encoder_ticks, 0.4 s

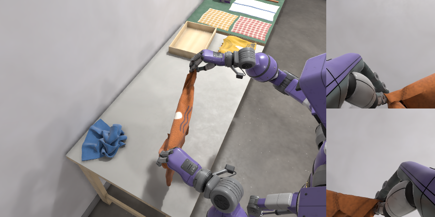R joints 62 53 -19 113 48 -49 20, 597 -233 422, 65 22 -72, 69 23 69, 0, tips 14 41 124, 22 51 126, 5 51 125, -12 47 122. L joints 51 37 -5 134 31 -75 25, 526 200 421, 67 -14 -73, -71 14 -69, 0, tips 14 -44 124, 23 -54 127, 5 -44 123, -13 -47 122. Torso joints 483. Base. Camera 384 504 1091, 27 -56 -78, -90 -43 0
2752,2650,1836,3336,2598,1489,2278,0,14,41,124,22,51,126,5,51,125,-12,47,122,2634,2471,1996,3577,2396,1200,2328,0,14,-44,124,23,-54,127,5,-44,123,-13,-47,122,483,0,0,2048

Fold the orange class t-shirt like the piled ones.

2730,2676,1843,3363,2612,1513,2290,0,21,85,97,18,23,110,5,37,118,-12,48,122,2586,2487,2036,3669,2387,1161,2363,0,21,-85,97,18,-21,110,5,-36,118,-13,-48,122,483,0,0,2048
